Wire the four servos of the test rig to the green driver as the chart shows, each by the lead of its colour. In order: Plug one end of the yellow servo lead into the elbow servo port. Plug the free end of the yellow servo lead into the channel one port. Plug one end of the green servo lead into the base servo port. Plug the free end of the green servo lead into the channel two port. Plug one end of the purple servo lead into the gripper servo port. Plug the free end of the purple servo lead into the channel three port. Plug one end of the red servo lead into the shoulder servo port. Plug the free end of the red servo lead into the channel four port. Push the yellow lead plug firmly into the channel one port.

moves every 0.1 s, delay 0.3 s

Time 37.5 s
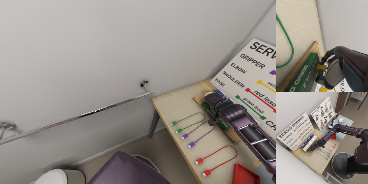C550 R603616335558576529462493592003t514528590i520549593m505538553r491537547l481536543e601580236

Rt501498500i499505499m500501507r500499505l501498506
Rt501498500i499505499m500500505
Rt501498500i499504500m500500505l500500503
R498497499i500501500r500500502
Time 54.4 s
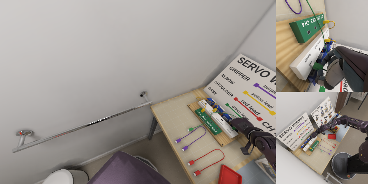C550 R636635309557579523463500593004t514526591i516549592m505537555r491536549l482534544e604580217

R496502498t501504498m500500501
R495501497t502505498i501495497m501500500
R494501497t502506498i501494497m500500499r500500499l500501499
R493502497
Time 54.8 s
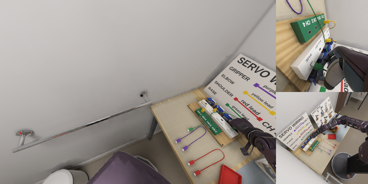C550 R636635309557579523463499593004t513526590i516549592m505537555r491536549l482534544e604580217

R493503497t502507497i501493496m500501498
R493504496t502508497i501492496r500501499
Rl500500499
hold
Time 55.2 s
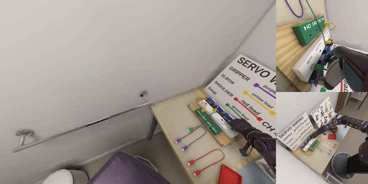C550 R634635308557579523463499593004t514526590i516549592m505537554r491536548l481535544e604581216

hold
hold
R499504499t503512495i502489493
R499506499t503515493i503486491
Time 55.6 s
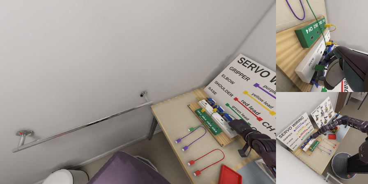C550 R633635307557579523463499593005t514526590i515549592m506538553r491536547l481535543e604581214

R499507499i503485491
R500508499t503515493
R500508499
R500508499
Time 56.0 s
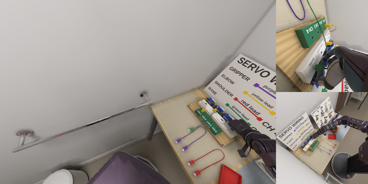C550 R633636307557579523463499593004t513527590i516549592m506538553r491536547l481535543e604582214

R500506499
hold
hold
R499502500
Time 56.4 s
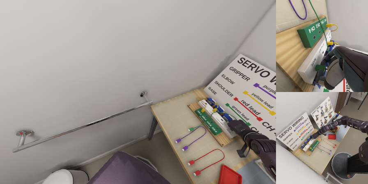C550 R633637307557579523463499593004t513527590i515549592m506538553r491536547l481535543e604582215

R498499500
R498497500
R498496501
Rt502512494i502488493
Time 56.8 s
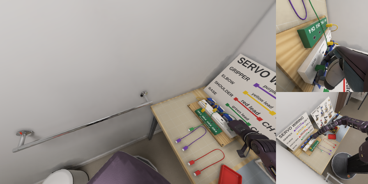C550 R633637307557579523463499593004t513527590i515549592m506538553r491536547l481535543e604582215

Rt502511495i502490494
Rt501512494i501488493
Rt502514493i499487492
Rt502512494i502488493
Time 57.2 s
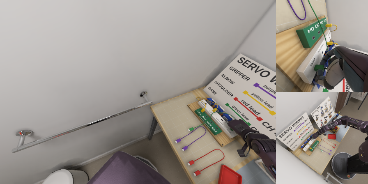C550 R633636308557579523463500593004t515527591i519548592m506538553r491536547l481535543e603582214

Rt502511495i502489494l500500501
Rt501506497i501496496m500499504r500500501
Rt501500499i500503498m500498508r500499504l501499504
Rt500498500i496505499m499500507r500498505l501498506
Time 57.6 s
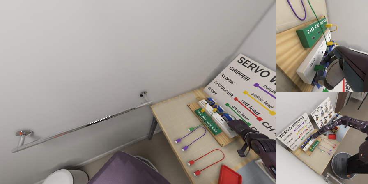C550 R633636307557579523463500593004t514527591i515549593m506538553r491536547l481535543e603582214

Ri498505500m499500506
Rt500498500i498503500m500500505r500500502
R498497499t500499500i499501500r500500502
R496492499l501500501
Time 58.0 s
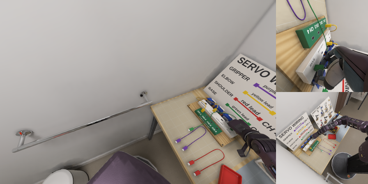C550 R633636308557579523463499593006t514526590i516552592m505537560r492535552l482533548e604582215

R495486499t500495501i500504500r500500502
R496481499499500501500t500495500m499500500r500500501
R497477500498500505500m500500499e508482498
R498473502497500508500r500499501
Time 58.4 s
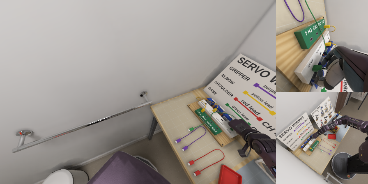C550 R632634307557579523463499593008t514524591i515554592m506536564r492535554l482533550e604581214

R497468503496500511500m500500499
R494462504495501514500
R488463504495501517500
R481469504495501518500
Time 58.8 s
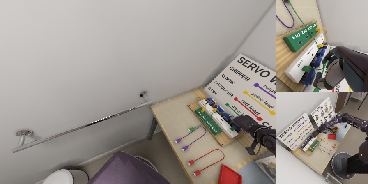C550 R631624307550584520463500593015t514520590i515558592m505536563r492534555l482533550e606575213

R475485502494501517500
R470501501493501517500
R466515500493500518500
R464524500493500518500
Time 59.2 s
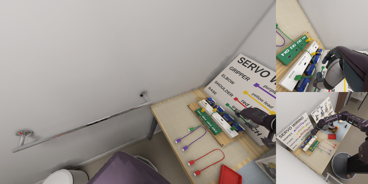C550 R625611308530595513465498594015t514520590i515558592m505536563r492534555l482533550e609568216

R463529500494501517500
R462530500494501517500
R462529499494501517500
R465527499494500515500
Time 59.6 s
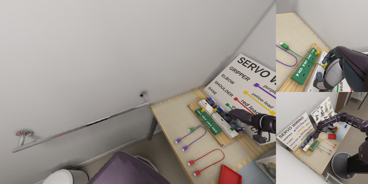C550 R610618308505600503466499594015t514520590i515558592m505536563r492534555l482533550e608570220

R470523500495500513500
R476518500496500511500
R484512500497501507500e497505504
hold
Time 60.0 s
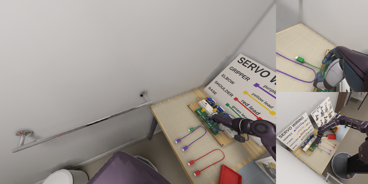C550 R595630307482598494467500594015t514520590i515558592m505536563r492534555l482533550e605578223

R497500500
hold
hold
R493506501t500502500
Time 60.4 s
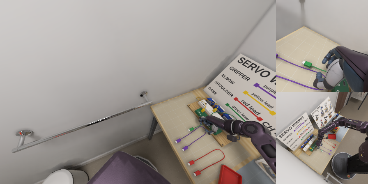C550 R589634307474596491468500595015t514520590i515558592m505536563r492534555l482533550e603581225

R487512503t500503499i500497499m500500499r500500499
R481518505t500502500i500498500r500500501
R480520505t500502499i500497499r500500499
R484520503t500499500i500500501r500500501
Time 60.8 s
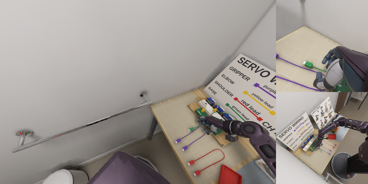C550 R588636307474596491468500595014t514521590i515558592m505536563r492534555l482533550e603581225

R490517502t500500501
R496514501t500500501
R498511500
R499506500
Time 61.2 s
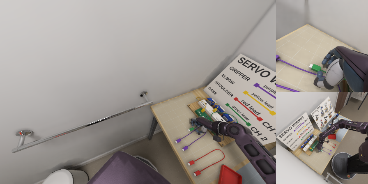C550 R581644309474596491468500595012t514522590i514556592m505536562r492534556l482533550e600586227

R499502500500501500500r500500499
hold
R499500500500500500500
hold
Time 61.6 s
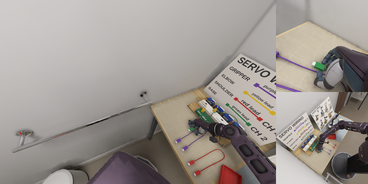C550 R581648309474596491468500595011t514522591i515557592m505536562r492534556l482533550e599588228

Rt500505500i500494500
hold
Ri501494499
Ri501494499
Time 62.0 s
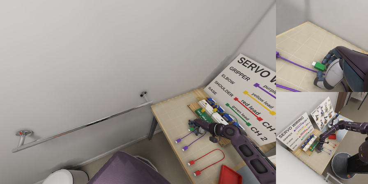C550 R581648309474596491468500595011t514522591i514556592m505536562r492534555l482533550e599588228

Rt500497500i500499499
Rt500501499i500496498
Rt500505497i501493496m500500498r500500498l500500498
Rt501508496i502492496m500500497
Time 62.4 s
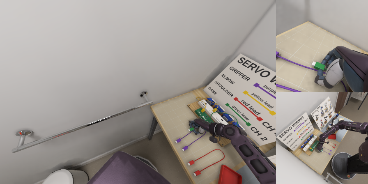C550 R581648309474596491468500595004t514526591i515550592m505536562r492534555l482533550e599588228

Rt501507497r500500497
Ri501493497m500500497l501500498
R499497500t501507498r500500498
R499493500i501492497m500500497r500500498l500500498
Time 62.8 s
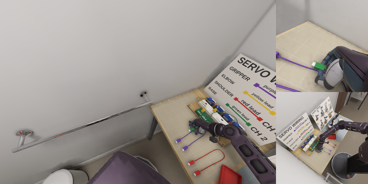C550 R581648309474596491468500595003t514526590i516548591m505536559r492534554l482533548e599588228

R499484500r500500498l500500498
R499472500m500500497r500500498
R499472500
R499484500m500501498r500501498l500501498
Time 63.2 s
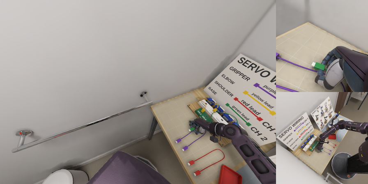C550 R581646309474596491468500595003t515526590i516548592m505536556r492533551l482533546e599588228

hold
hold
hold
R502493502502500497500m500501499r500501499l500501499
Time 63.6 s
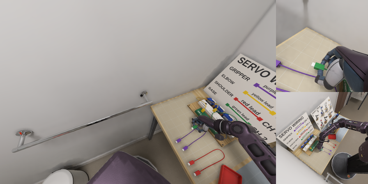C550 R581638309474596491468500595003t515526590i516548592m505537554r492534549l482534544e602584227

R505485505504500494500
R509477507505500490500
R513473509506499487500e509482499
R517473511508499484500r499501499
R519476513509500483500
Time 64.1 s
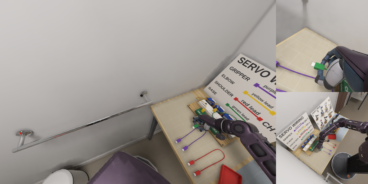C550 R582635310478597494468499595004t515526590i516548592m505538553r492535547l482535543e602582226

R520482514509500483500
R522488514509500484500
R523495514510501484500
R523499514510501484500
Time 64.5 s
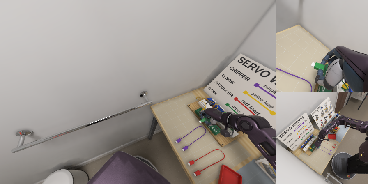C550 R590624315498600504467495594004t515526590i516548592m505538552r491536547l482535542e605576226

R521504513510501484500
R519509512510501484500
R515514509510501484500
R511516507509501485500
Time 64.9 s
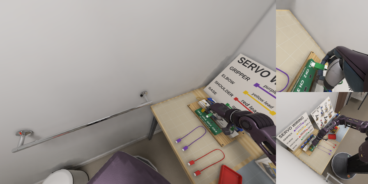C550 R600621321521596518466490594004t515526590i516548592m505538552r491536547l482535542e605575226

R508515505508501488500
R505513504506501492500
R502514502503500495500
R500514500501500498500
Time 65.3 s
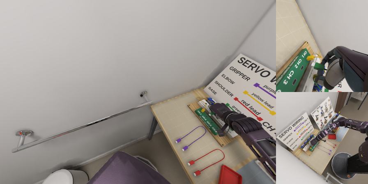C550 R608626326541586530464485592004t515526590i516548592m505538552r491536547l482535542e603581226

R499510499
hold
hold
hold
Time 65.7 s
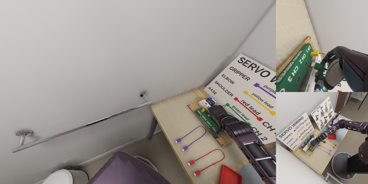C550 R610632327548581535463482591004t515526590i516548592m505538552r491536547l482535542e600587226

hold
hold
R499498501
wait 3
R497503498500501500500
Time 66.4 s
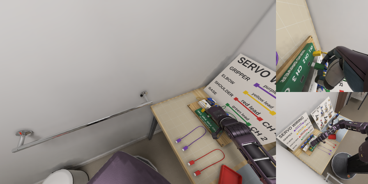C550 R610633327548581535464482591004t515526590i516548592m505538552r491536547l482535542e599587226

R495506497500503500500
R496505498
R497503500
R499502503
R500501504
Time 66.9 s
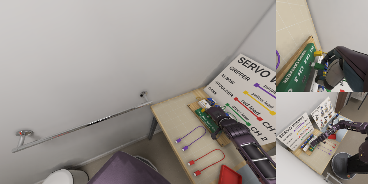C550 R609634326548581534465482592004t515526590i516548592m505538552r491536547l482535542e599589225

R501501503
R501501501
hold
R499501499
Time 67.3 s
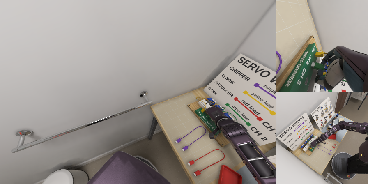C550 R609635327549581533466482592004t515526590i516548592m505538552r491536547l482535542e598590226

R498502499
R498503498
R497502498499500500500
R495502498498500499500
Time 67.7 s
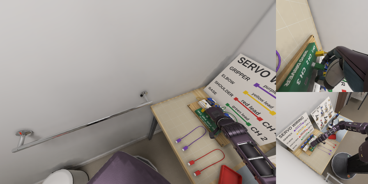C550 R610635327549581533466482592004t514526590i516548592m505538552r491536547l482535542e598590227

R494502498
R494503497498500499500
R493503497t501508497i501491495
R493503497498500500500
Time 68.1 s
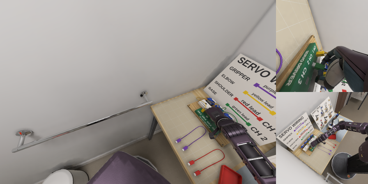C550 R609636327549581533466483593004t514527590i516548592m505538552r491536547l482535542e598590226

hold
hold
hold
R498504499499500499500t503512495i503487493m500500501r500500501l500500501
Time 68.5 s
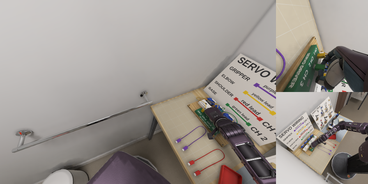C550 R607636326550581531466485593004t513527590i515548592m505538552r491536547l482535542e597591226

R498506500498500499500t503515493i503484490
R498507500497500499500
R498508499t503515492
R499508499497500500500m500500499r500500499l500500499
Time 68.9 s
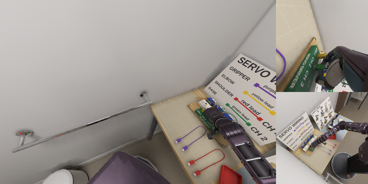C550 R607636326550581531466486593004t513527590i515549592m505538553r491536547l482535543e597591226

R499508499497500500500
hold
hold
hold
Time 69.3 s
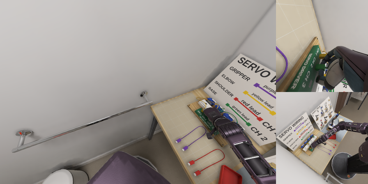C550 R607637326551581529466488593003t513527590i516549593m505538553r491536547l481535543e597590227

R498503499
R498500500
R498498500
R498497500t504515492i503483488
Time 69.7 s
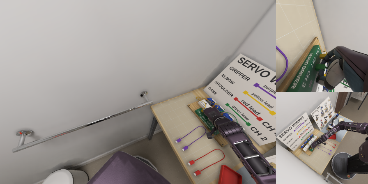C550 R607637327551581528466489593003t513528590i516549593m505538552r491536547l481535542e597590228

hold
hold
Rt503514493i503485490m500499501r500500501l501500501
Rt502508496i501492494m500499504l501498502
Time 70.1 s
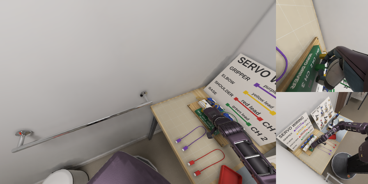C550 R607637326551582527466490593003t513527590i516549593m505538552r491536547l481535542e597590228

Rt501501500i500502498m500500506r500499505l501498504
Rt501498500i500505499m500499508r500498507l501498506
Rt501497500i500505499m500500508r500499506
Ri500504499m500500506l500500503
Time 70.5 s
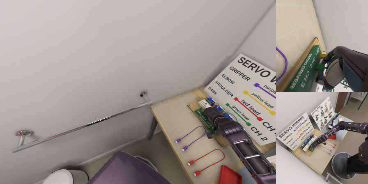C550 R607637326551582527466490593003t514527590i515549593m505537555r491535548l482534544e597590228

Rt500499500m500501504r500500502
Ri499503500l500500501
R498497500
R496492499i499502501
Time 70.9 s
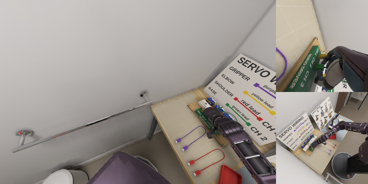C550 R607636326551582528466490593008t515525590i515554591m505536562r491534554l482533549e598590228

R493485497t500495501i499505501
R490480494499500501500i500503500m500500499
R486477488497499503500t500496500i500502500
R481476483496498507500e512483488
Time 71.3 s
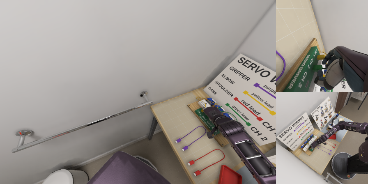C550 R606634326551582528466490593010t514524590i514556591m505537564r492534555l482532550e598589227

R478478478494497510500
R476482474492497513500
R477486473491497515500
R479490474491496516500
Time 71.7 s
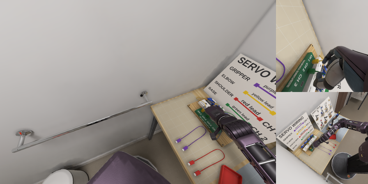C550 R600625320545586525465491593016t514520591i514559592m505537563r492534555l482532550e601585224

R483494477491496516500
R486498480491496516500
R489500481491497516500
R490501482491497516500
